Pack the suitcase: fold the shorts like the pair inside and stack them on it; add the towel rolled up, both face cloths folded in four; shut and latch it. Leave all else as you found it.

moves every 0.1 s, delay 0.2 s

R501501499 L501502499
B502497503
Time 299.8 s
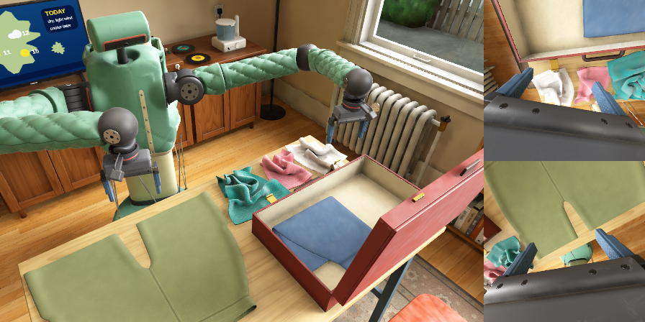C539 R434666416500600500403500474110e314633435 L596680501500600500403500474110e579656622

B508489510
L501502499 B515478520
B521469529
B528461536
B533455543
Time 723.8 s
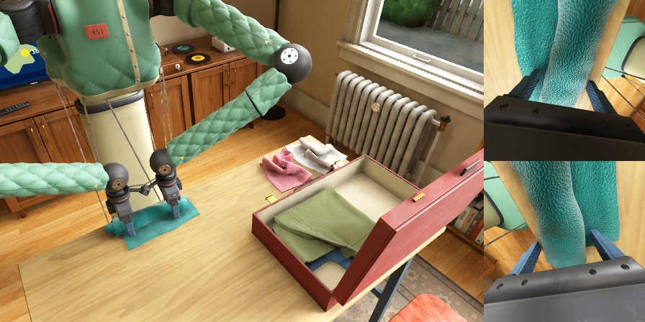C539 R409732446500600500549500413094e317620385 L443732465500600500452500588087e545612497

hold
hold
hold
R501501499500501501481 L502501500500501500485
R502501499500501501466 L502501500500501500470
R502501500
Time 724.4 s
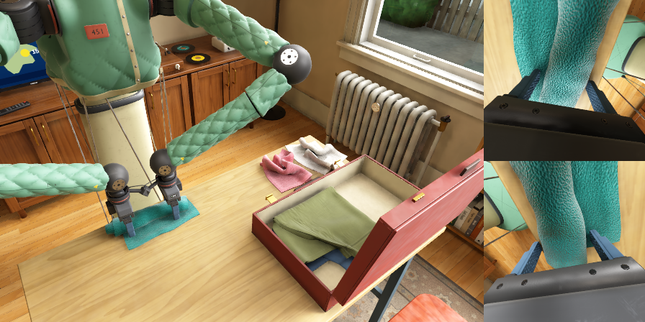C539 R409732446500600500549500413080e317620385 L443732465500600500452500588087e545612497

L501502500
hold
R501501500500500500490 L501502500500500500490
R501501500500500500490 L501502499500500500490
R501502499500500500496 L501501499500500500496
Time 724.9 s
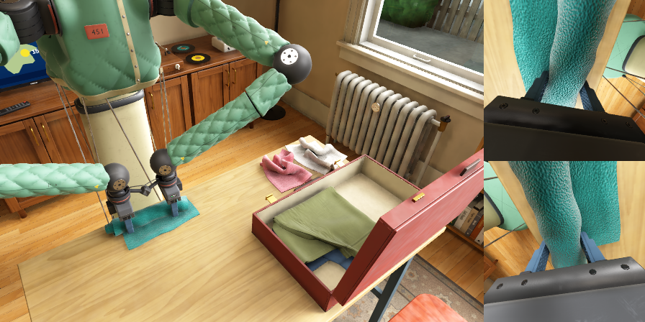C539 R409732446500600500548500412048e318620385 L443732465500600500452500588048e545612497

L501501500
hold
R501501500
R501501500500500500490 L501502499500500501490
hold
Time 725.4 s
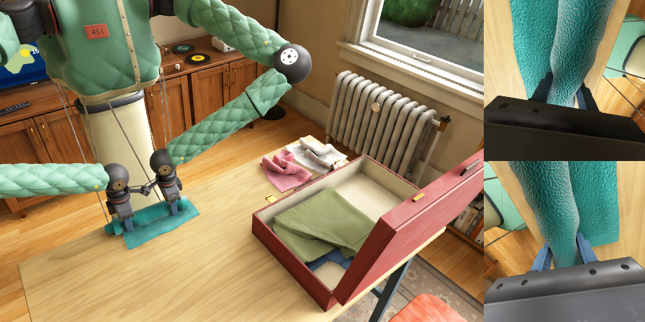C539 R409732446500600500548500412043e317620385 L443732465500600500452500588043e545612497

L501502500500500500497
L501502500500500500490
hold
L502502500500500500509
hold
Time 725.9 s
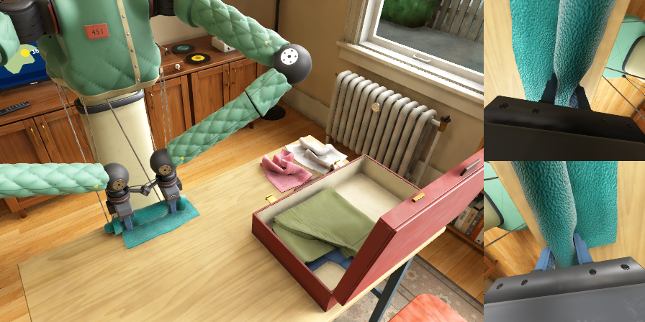C539 R409732446500600500548500412034e317620385 L443732465500600500452500588025e545612498

hold
hold
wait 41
R501502500500500500490 L501502499501500500490
hold
L501501499500500500500
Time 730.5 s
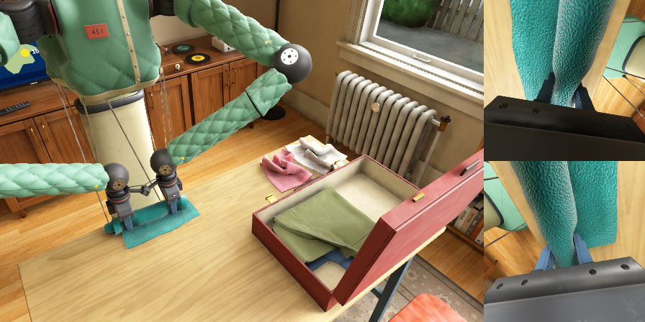C539 R409732446500600500548500412034e317620385 L443732465500600500452500588034e545612497

R502501499
hold
hold
R501502500500500501490 L501503500500500500491
R501501500500500501490
